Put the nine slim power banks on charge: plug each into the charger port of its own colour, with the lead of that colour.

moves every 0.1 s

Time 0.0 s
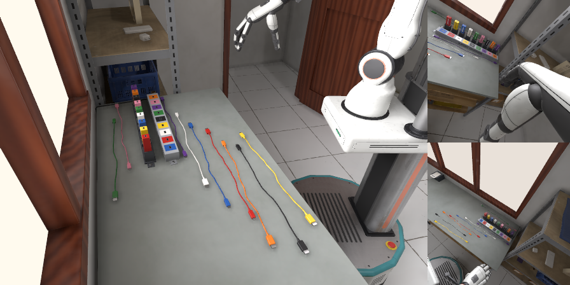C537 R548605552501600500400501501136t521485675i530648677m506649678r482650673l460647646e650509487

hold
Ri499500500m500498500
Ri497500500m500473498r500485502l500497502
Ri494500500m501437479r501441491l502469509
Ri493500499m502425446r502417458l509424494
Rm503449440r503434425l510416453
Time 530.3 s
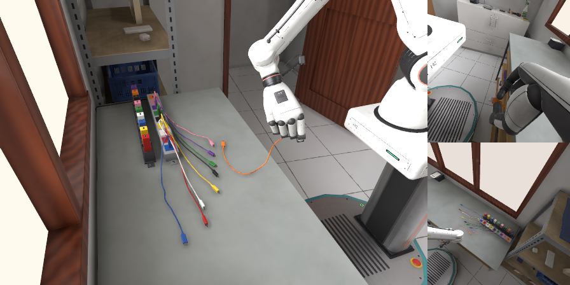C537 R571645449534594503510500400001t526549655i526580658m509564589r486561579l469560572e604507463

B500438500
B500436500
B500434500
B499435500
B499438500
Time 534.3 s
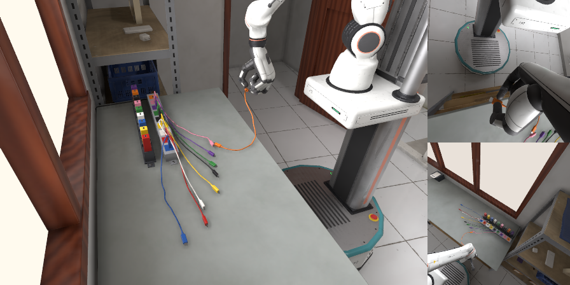C537 R536638519448584513577554465001t525549655i526580658m509564589r486561579l469560572e615493510

R498495502500486512500
R497495503500485511500
R497494503498485509500
R497495503497486508500
R497495503495487507500
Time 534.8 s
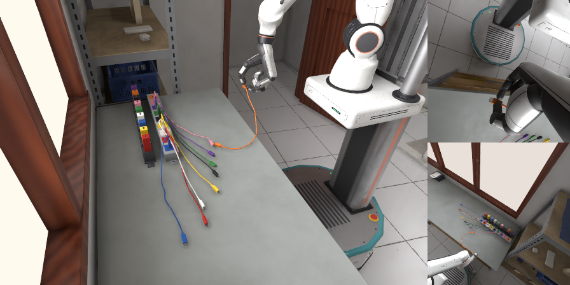C537 R533635520431572494572568484001t525549655i526580658m509564589r486561579l469560572e625492510

R497496503494488505500
R497496503493489506500
R497496503492489507500
R498496503492489508500
R497496503492490509500
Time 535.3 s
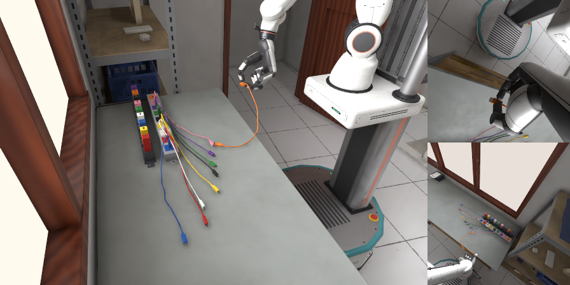C537 R531632520427562472567573488001t525549655i526580658m509564589r486561579l469560572e624492512

R497497503492490510500
R497497503492490511500
R497497503493490513500
R497497503493490514500
R497496503492491514500
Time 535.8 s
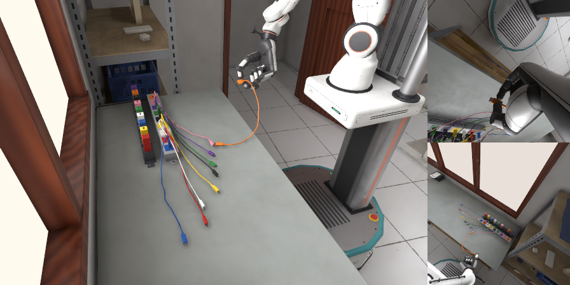C537 R529629520424538448551585488001t525549655i526580658m509564589r486561579l468560572e617494518

R496494502492491514500
R497486497490492513500
R499477491488494510500
R501468486487497506500
R502463482486499503500
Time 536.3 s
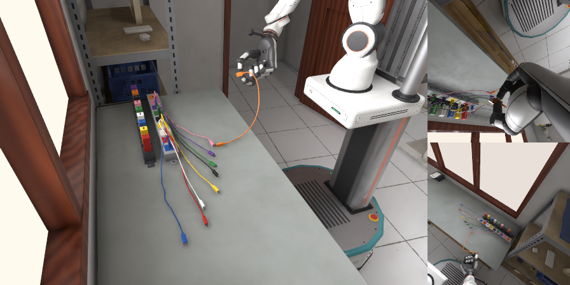C537 R528618516425511434535590475001t525549655i526580658m509564589r486561579l469560572e614495524

R503461479487500500500
R502461479489500498500
R501463479491500497500
R499466479493500497500
R498467479495500496500
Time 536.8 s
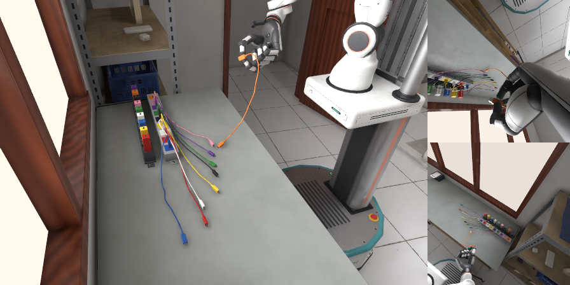C537 R528597506424502435538583458001t525549655i526580658m509564589r486561579l468560572e625492514

R498468480497500496500
R497468480497500496500
R497469480497500496500
R497473483498500497500
R499478486498500498500
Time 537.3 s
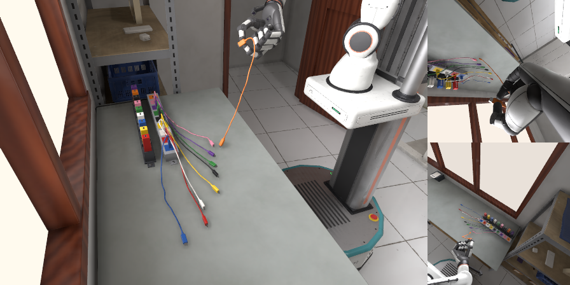C537 R526581496423506436544578455001t525549655i526580658m509564589r486561579l468560572e638492505

R500488493
R500496498
hold
hold
hold
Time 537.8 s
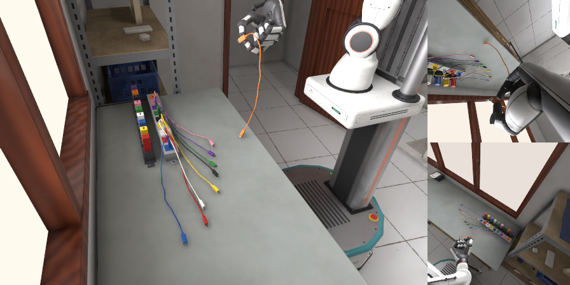C537 R526578494423506436544577454001t525549655i526580658m509564589r486561579l468560572e640492504

hold
hold
hold
hold
hold
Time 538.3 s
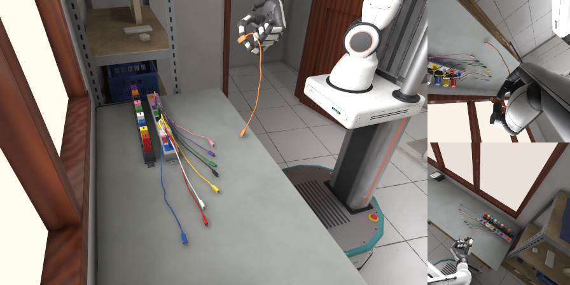C537 R526578494423506436544577454001t525549655i526580658m509564589r486561579l468560572e640492504

R499499499
R499498499500501499500
R498497498
R497495497499502499500
R495494496499503499500
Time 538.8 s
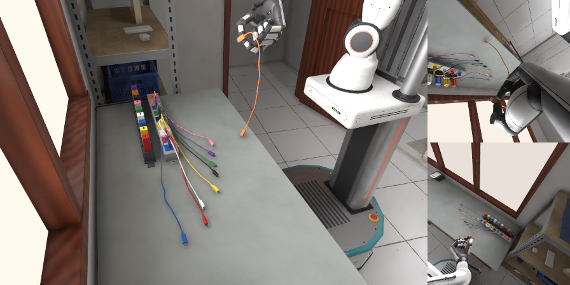C537 R525577493422506438544576452001t525549655i526580658m509564589r486561579l468560572e641492504

R495493494499503499500
R493491493499503499500
R492490493499504499500
R490489492499506498500
R489488491498506498500
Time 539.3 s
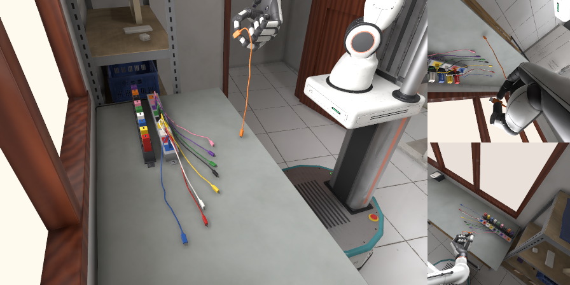C537 R521573490418507443543574449001t525549655i526580658m509564589r486561579l469560572e646493503

R488488491498507498500
R487489491499508498500
R487490492499508499500
R487491493498507499500
R487492493499507499500
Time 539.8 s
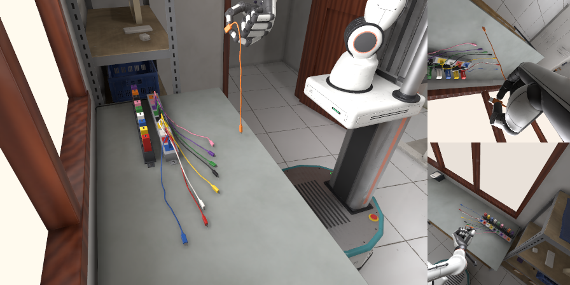C537 R513568485411509455537572441001t524549655i526580658m509564589r486561579l468560572e650493504

R488493494499507499500
R490495495499506499500
R491496497499505499500
R492497498499504499500
R494498498499504500500
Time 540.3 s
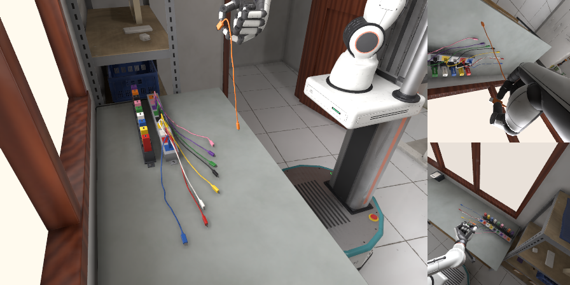C537 R506565483407510466531570435001t524549655i526580658m509564589r486561579l468560572e651493505

R496498498
R498499499500501500500
hold
R500499501
hold
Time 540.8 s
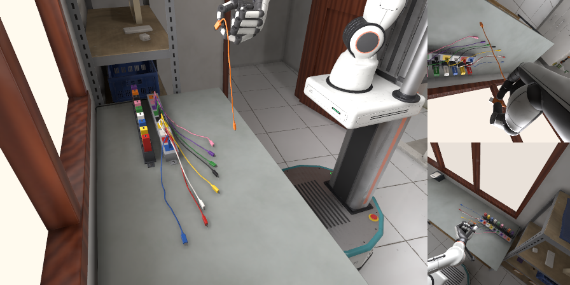C537 R505564483406510468530569435001t524549655i526580658m509564589r486561579l468560572e651494505

hold
R500500500
hold
hold
hold
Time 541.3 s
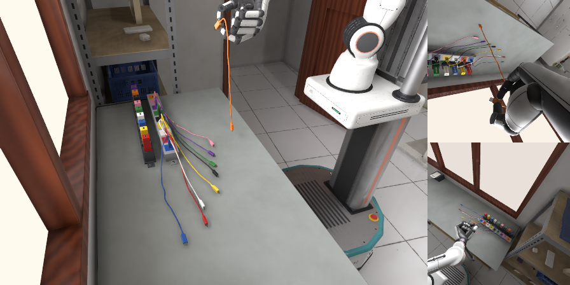C537 R505564483406510468530569435001t524549655i526580658m509564589r486561579l468560572e651493505

hold
hold
hold
hold
hold
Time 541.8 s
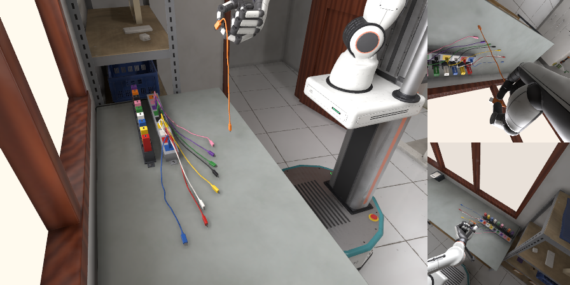C537 R505564483406510468530569435001t524549655i526580658m509564589r486561579l468560572e651494505

hold
hold
hold
hold
hold
